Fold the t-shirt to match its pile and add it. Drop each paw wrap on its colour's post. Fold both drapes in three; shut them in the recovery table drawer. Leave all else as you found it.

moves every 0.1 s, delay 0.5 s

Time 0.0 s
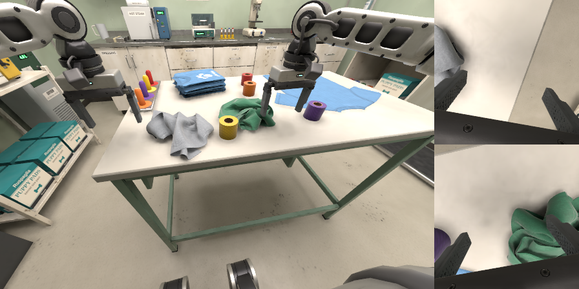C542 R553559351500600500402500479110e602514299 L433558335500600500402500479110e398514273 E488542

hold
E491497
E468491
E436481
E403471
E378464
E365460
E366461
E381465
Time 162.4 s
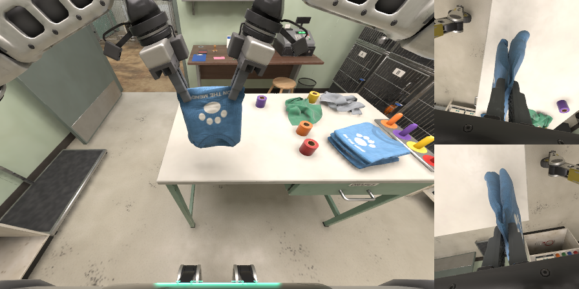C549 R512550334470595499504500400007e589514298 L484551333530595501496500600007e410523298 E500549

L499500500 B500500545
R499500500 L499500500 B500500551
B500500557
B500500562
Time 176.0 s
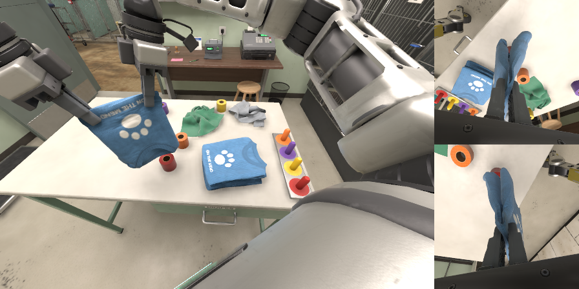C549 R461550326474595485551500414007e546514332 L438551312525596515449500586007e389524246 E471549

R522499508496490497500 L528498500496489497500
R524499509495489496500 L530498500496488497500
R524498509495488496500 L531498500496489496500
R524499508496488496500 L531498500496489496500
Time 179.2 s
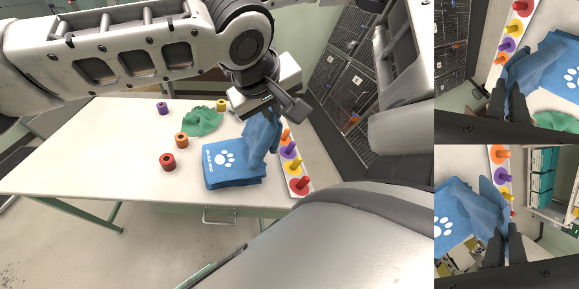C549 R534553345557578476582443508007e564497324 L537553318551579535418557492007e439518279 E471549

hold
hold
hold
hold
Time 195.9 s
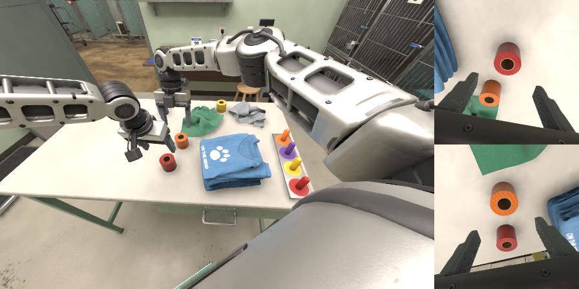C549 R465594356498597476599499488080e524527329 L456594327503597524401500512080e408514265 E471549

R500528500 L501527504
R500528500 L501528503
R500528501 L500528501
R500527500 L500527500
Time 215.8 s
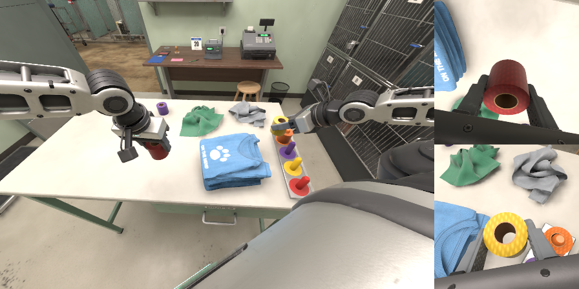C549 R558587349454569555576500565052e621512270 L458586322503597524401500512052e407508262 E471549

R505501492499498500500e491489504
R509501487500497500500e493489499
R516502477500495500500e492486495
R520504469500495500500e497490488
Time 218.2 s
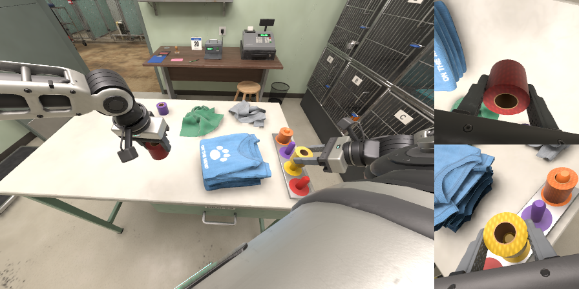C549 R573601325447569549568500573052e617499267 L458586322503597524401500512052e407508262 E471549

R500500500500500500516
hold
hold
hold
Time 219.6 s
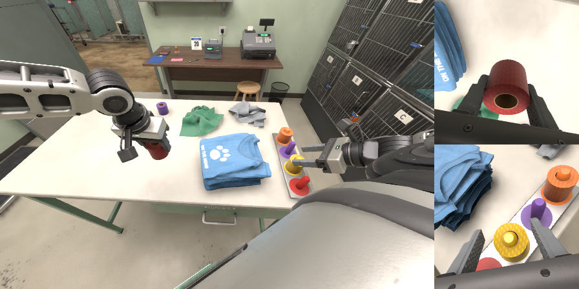C549 R573601325447570549568500573068e618501266 L458586322503597524401500512052e407508262 E471549

R500494500
hold
hold
hold
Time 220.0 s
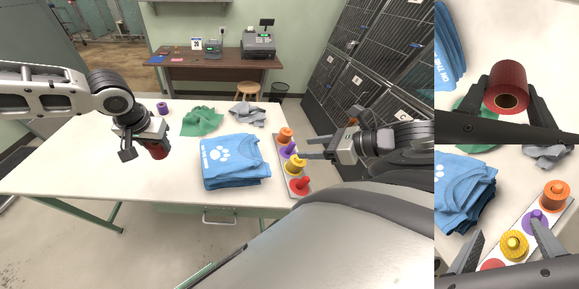C549 R573590325447570549568500573068e613491263 L458586322503597524401500512052e407508262 E471549

B500500495
B500500486
B500500477
L501500500 B500500467
R501500499 B500500458
B500500450
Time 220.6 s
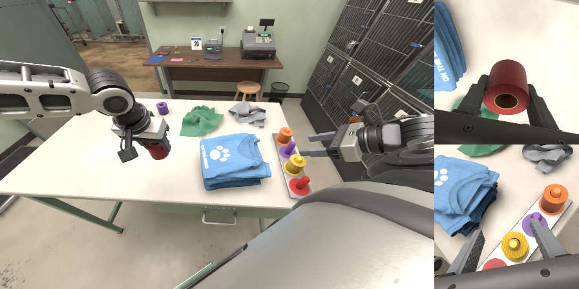C549 R573588325447569549568500573068e611488262 L458586322503597524401500512052e407508262 E471549

L501500500 B500500443
B500500437
B500500431
B500500426
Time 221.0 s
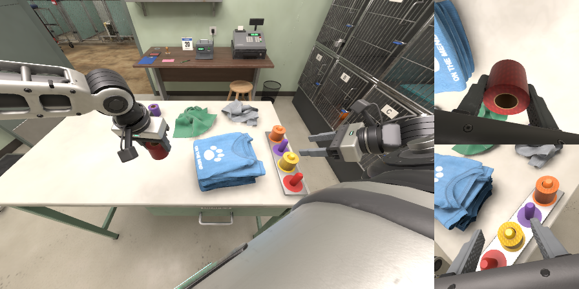C549 R573588325447569549568500573068e611488262 L458586322503597524401500512052e407508262 E471549

R501500500 L500499500500501500500 B500500423
B500500421
L500500500 B500500420
B500500420
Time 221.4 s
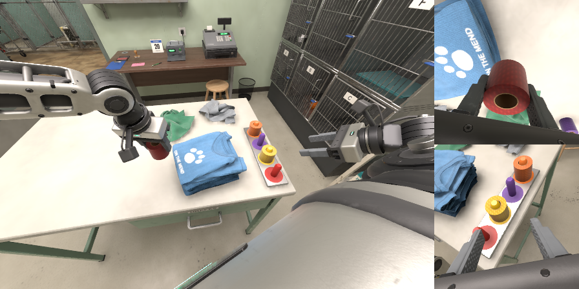C549 R573588325447569549568500573068e611488262 L459586322503597524401500512052e407508262 E471549

B500500421
B500500424
B500500428
B500500433
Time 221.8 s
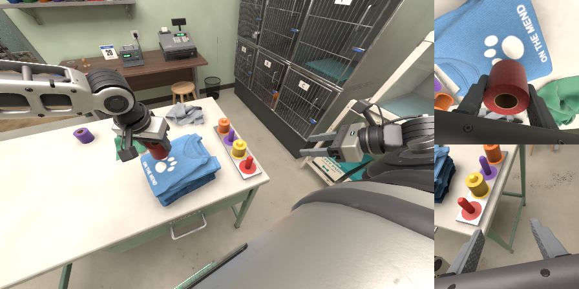C549 R573588325447569549568500573068e611488262 L459586322503597524401500513052e407508262 E471549

B500500439
R499500500 B500500445
B500500453
B500500461
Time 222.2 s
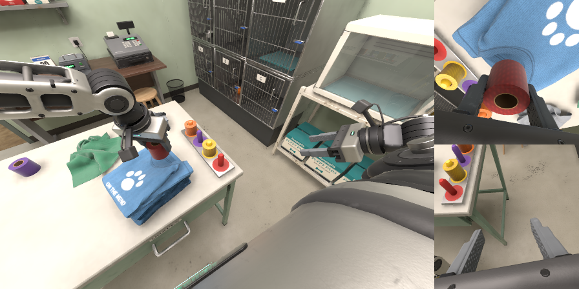C549 R573588325447569549568500573068e611488262 L459586322503597524401500513052e407508262 E471549

B500500470
L499500500 B500500480
R499500501 B500500489
hold
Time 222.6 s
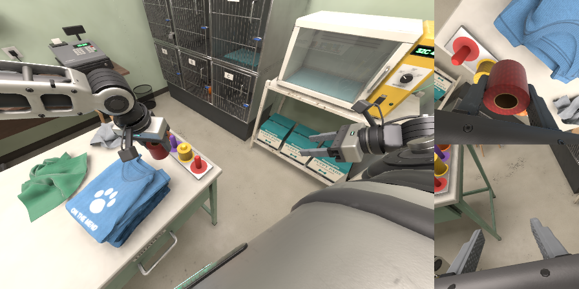C549 R573588325447569549568500573068e611488262 L459586322503597524401500513052e407508262 E471549

L499500499500499500500
hold
hold
hold
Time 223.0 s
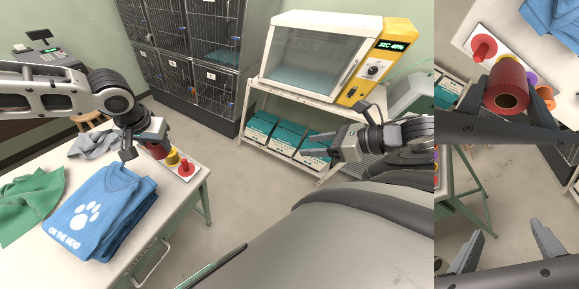C549 R573588325447569549568500573068e611488262 L458586322503597524401500513052e407508262 E471549

E502500
E517500
E546500
E580500
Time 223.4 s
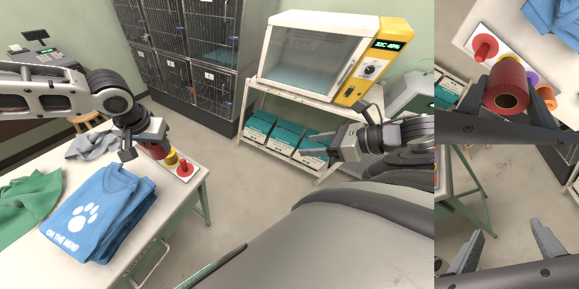C549 R573588325447569549568500573068e611488262 L458586322503597524401500512052e407508262 E471549

E609500
E625500
E626500
E611500
E581500
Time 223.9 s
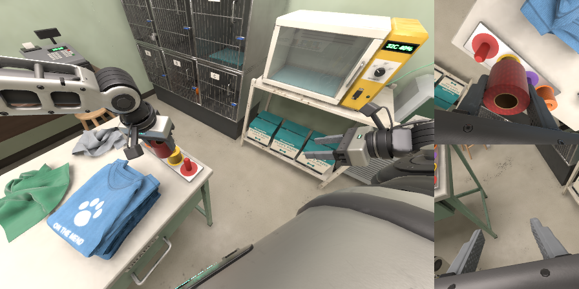C549 R579588320451569552573500569068e613488255 L464586324505597524402500519052e409508268 E475549

E546500
hold
hold
hold
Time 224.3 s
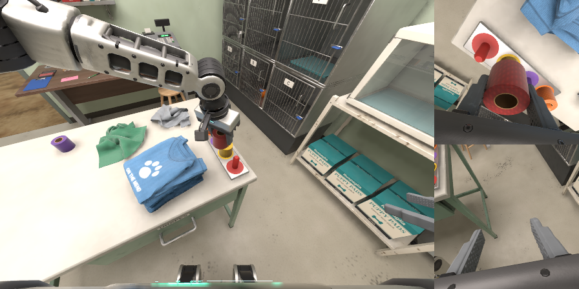C549 R612588273481569569597500526068e611488199 L514586331515597519423500563052e439508308 E504549

hold
hold
hold
L503500497500497500500
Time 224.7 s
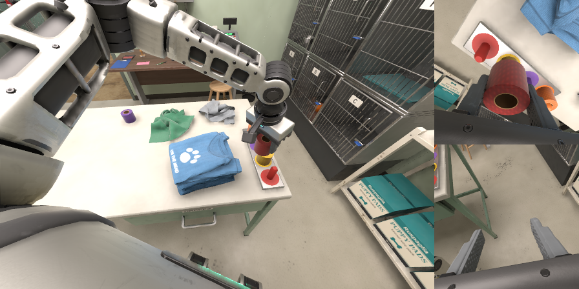C549 R619588241501569572600500498068e598488170 L541586324520597514443500582052e462508322 E520549

L507501495500493500500
L511503493500489500500
L512504491500487500500
L512506490500486500500
L511508491500486500500
L510509492500486499500
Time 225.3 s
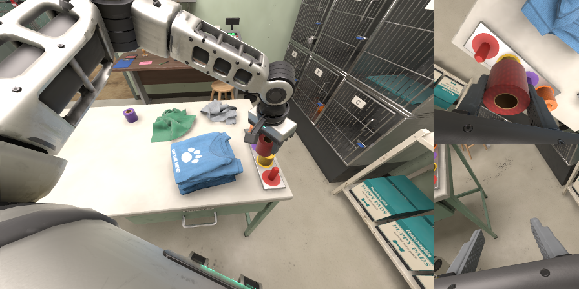C549 R620588240502569572600500498068e598488169 L542586323520597514442500582052e464508322 E520549

L509510492500487499500
L508513492500491500500
L508515493500496500500e516505495
L505517495
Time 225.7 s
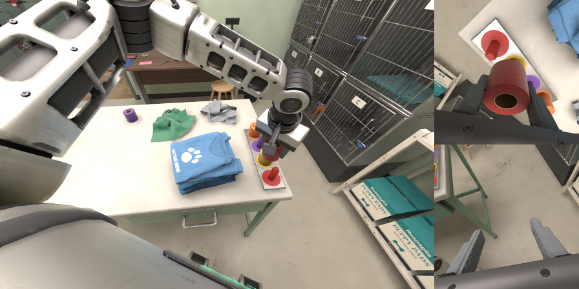C549 R620588240502569572600500498068e598488169 L547588320517597518428500569052e471508321 E520549

L502519497
L501520499500500500500
L501520500
L500520500
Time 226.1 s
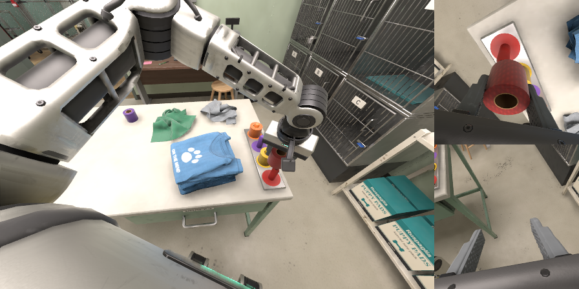C549 R620588240502569572600500498068e598488169 L551593316514597520416500555052e479510319 E520549

L500520500
L500515500
L500511500
hold
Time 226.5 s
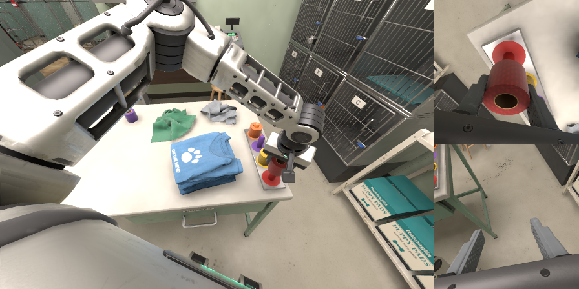C549 R620588240502569572600500498068e598488169 L552601315514597520416500554052e483514318 E520549

hold
L500500500
hold
L500500500500500500513
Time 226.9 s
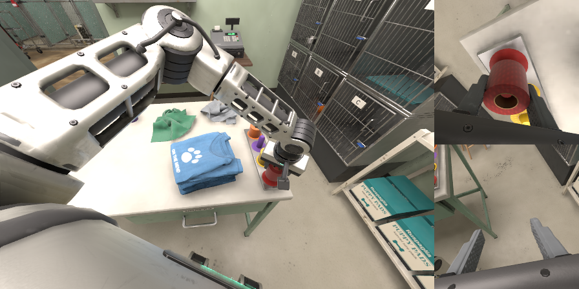C549 R620588240502569572600500498068e598488169 L552609315514597520416500554052e484520318 E520549

hold
hold
hold
hold
hold
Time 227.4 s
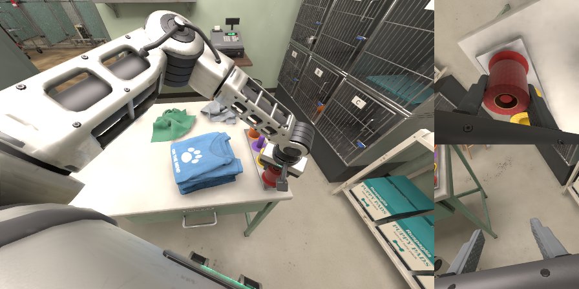C549 R620588240502569572600500498068e598488169 L552611315514597521416500554052e485521318 E520549

L500488500e499490499
L500475500e496482499
L499464500e492477499
L499461500500499500500
L499468500501498500500
L498479501501498500500
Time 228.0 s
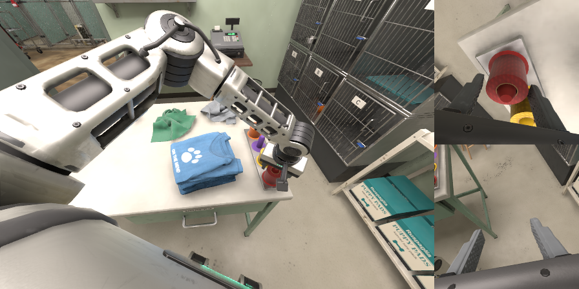C549 R620588240502569572600500498068e598488169 L552611315514597521416500554065e485521318 E520549

L494487503501496500500
L489491506502494500500
L482494509502494500500
L477494512502494500500
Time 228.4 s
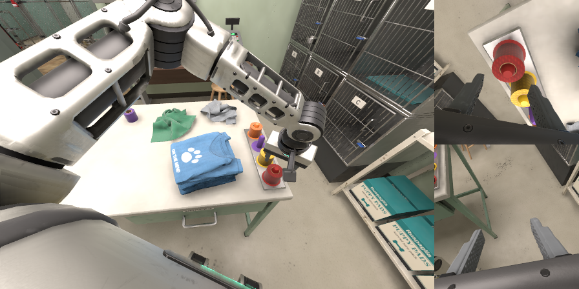C549 R620588240502569572600500498068e598488169 L552597315514597521416500554065e482511318 E520549

L472495515502494500500e477489504
L467495517502494500500e473488503
L463495518502494500500e468491504
L460496520502494500500e464493504
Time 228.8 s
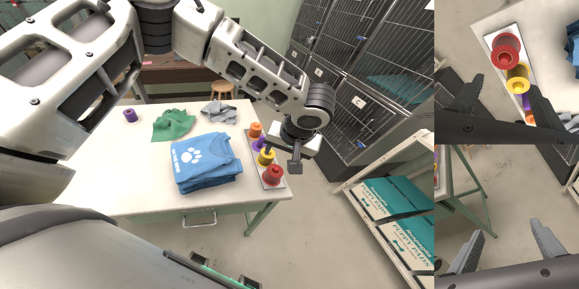C549 R620588240502569572600500498068e598488169 L550590316513596524413499549065e479507318 E520549

L457497522502494500500e461494502
L455496523502494500500e458495500
L454497523502494500500e456497498
L453497524502494500500e455501496
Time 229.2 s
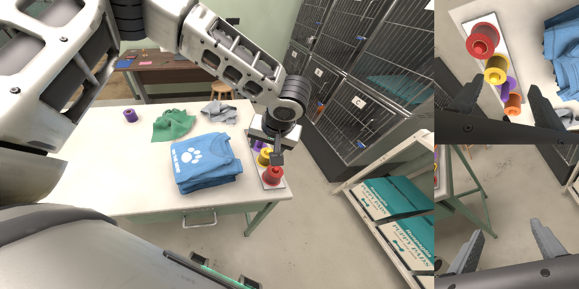C549 R620588240502569572600500498068e598488169 L538587322511595528409498541065e468503319 E520549

L452498525502494501500e450510496
L451498525502494501500e447520495
L452499524502494500500e450523492
L453499524502493500500e454521488
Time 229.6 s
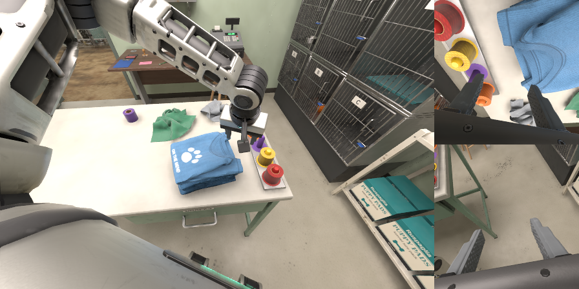C549 R620588240502569572600500498068e598488169 L519586332508595531405498532065e451500320 E520549

L455499523502493500500e460521486
L457500522502494500500e466515484
L460500521502494500500e471512484
L462500520502494500500e475516485
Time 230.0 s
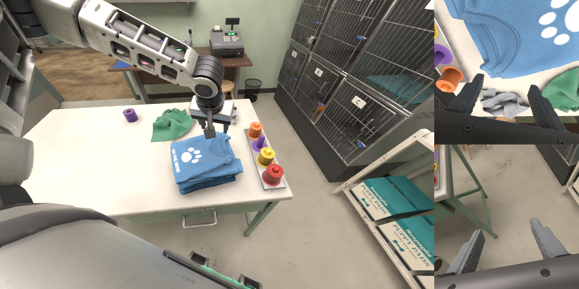C549 R620588240502569572600500498068e598488170 L498584343506594535403497523065e429504319 E520549

L463501519502494500500
L463501519503494500500
L464502518503494500500
L464503518502494500500
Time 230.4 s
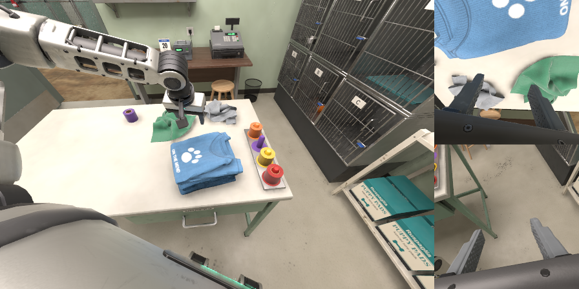C549 R620588240502569572600500498068e598488169 L478584353502593538401497514065e411513313 E520549

L464504519502494500500
L464504519502493500500
L464505519502493500500
L465505519502494500500
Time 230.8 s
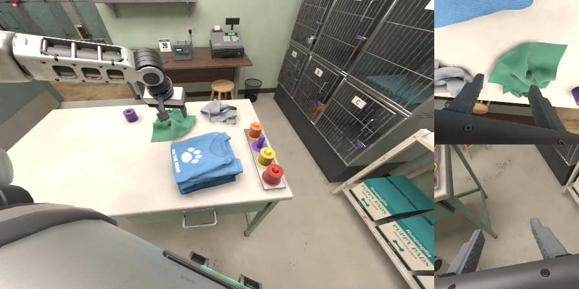C549 R620588240502569572600500498068e598488169 L462584361499591541400497505065e400518306 E520549

L464506518502494500500
L464507518502494500500
L464508519502494500500
L464508519503494500500
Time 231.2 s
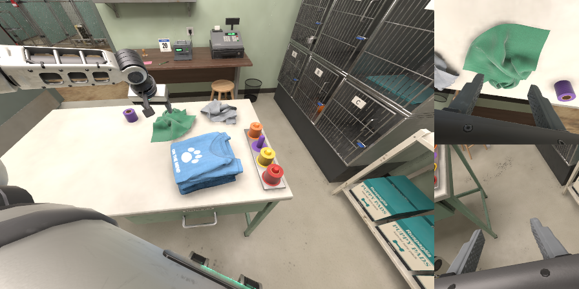C549 R620588240502569572600500498068e598488169 L446586370495590543400497495065e394522300 E520549

L464509519503494500500
L464509518502494500500
L465509519502494500500
L465510519502494500500
